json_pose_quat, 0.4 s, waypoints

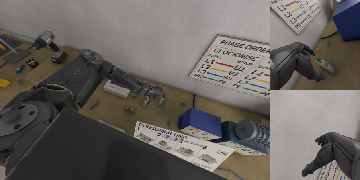R 448 -382 1493, 85 52 8, 53 -84 -15, 81, tips 13 -10 103, 18 89 104, 3 89 105, -11 90 102, -24 88 86. L 485 -12 895, 8 -23 -97, -68 70 -22, 40, tips 13 -3 104, 13 -75 105, 5 -36 62, -8 -34 55, -18 -33 50. Base. Head 22 58. Camera 117 24 1517, 49 20 -85, 38 -93 0
{"right": {"position": [0.448, -0.382, 1.493], "rotation": [0.252, -0.666, -0.136, -0.689], "gripper": 0.081, "thumb": [0.013, -0.010, 0.103], "index": [0.018, 0.089, 0.104], "middle": [0.003, 0.089, 0.105], "ring": [-0.011, 0.090, 0.102], "little": [-0.024, 0.088, 0.086]}, "left": {"position": [0.485, -0.012, 0.895], "rotation": [0.004, 0.368, -0.922, 0.123], "gripper": 0.040, "thumb": [0.013, -0.003, 0.104], "index": [0.013, -0.075, 0.105], "middle": [0.005, -0.036, 0.062], "ring": [-0.008, -0.034, 0.055], "little": [-0.018, -0.033, 0.050]}, "base": [0.000, 0.000, 0.000], "head": [0.386, 1.011]}

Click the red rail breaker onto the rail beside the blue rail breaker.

{"right": {"rotation": [0.251, -0.666, -0.136, -0.689]}, "left": {"position": [0.472, 0.051, 0.892], "rotation": [-0.004, 0.609, -0.793, 0.035], "little": [-0.018, -0.033, 0.049]}, "head": [0.383, 1.011]}
